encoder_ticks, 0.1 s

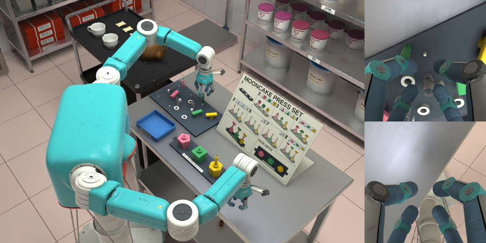R joints 84 45 -72 77 -88 90 27, 547 -204 103, -1 0 -100, -93 -36 1, 27, tips 0 -20 123, 20 0 123, 0 20 123, -20 0 123. L joints 84 82 -88 95 -78 77 -5, 469 430 97, 0 0 -100, 83 -56 0, 28, tips 0 21 123, 21 0 123, 0 -21 123, -21 0 123. Torso joints 424. Base. Camera 319 -1009 1339, 2 71 -71, 100 -4 -1
3007,2565,1232,2921,1050,3075,2354,27,0,-20,123,20,0,123,0,20,123,-20,0,123,3006,2985,1049,3132,1158,2925,1987,28,0,21,123,21,0,123,0,-21,123,-21,0,123,424,0,0,2048

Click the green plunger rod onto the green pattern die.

3007,2564,1232,2920,1050,3075,2354,27,0,-20,123,20,0,123,0,20,123,-20,0,123,2988,3003,1050,3105,1159,2920,1938,28,0,21,123,21,0,123,0,-21,123,-22,0,123,424,0,0,2048
